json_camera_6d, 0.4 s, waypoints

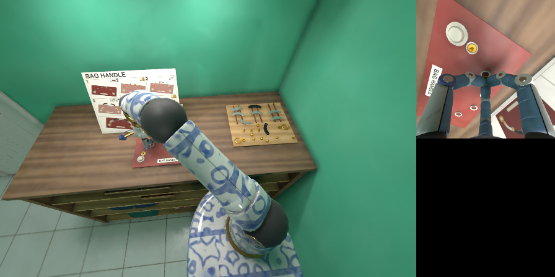R -281 19 807, 0 57 82, -10 -82 57, 2, tips 0 -9 132, 8 4 132, -7 4 132. Base. Head -6 56. Camera 710, 0 -57 -82
{"arm": {"position": [-0.281, 0.019, 0.807], "rotation": [-0.995, 0.088, -0.056, -0.104, -0.817, 0.568], "gripper": 0.002, "thumb": [0.000, -0.009, 0.132], "index": [0.008, 0.004, 0.132], "middle": [-0.007, 0.004, 0.132]}, "base": [0.000, 0.000, 0.000], "head": [-0.101, 0.970]}

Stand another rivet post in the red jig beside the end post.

{"arm": {"position": [-0.281, 0.021, 0.811], "rotation": [-0.995, 0.086, -0.059, -0.104, -0.818, 0.566], "gripper": 0.000, "thumb": [0.000, -0.007, 0.131], "index": [0.003, 0.002, 0.128], "middle": [-0.002, 0.001, 0.129]}, "base": [0.000, 0.000, 0.000], "head": [-0.101, 0.970]}
